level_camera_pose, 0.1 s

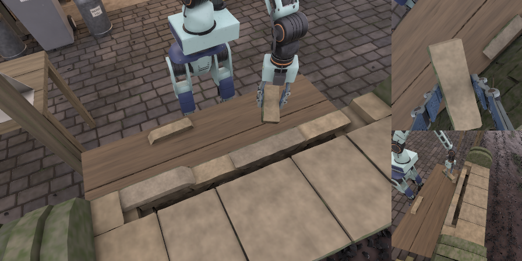R 207 635 555, 0 100 0, 98 0 -18, 59. Base. Camera 919, -8 81 58, 100 10 0
R552659389500600500598500482059 B500500500

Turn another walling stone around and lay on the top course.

R557651384500600499590499456045
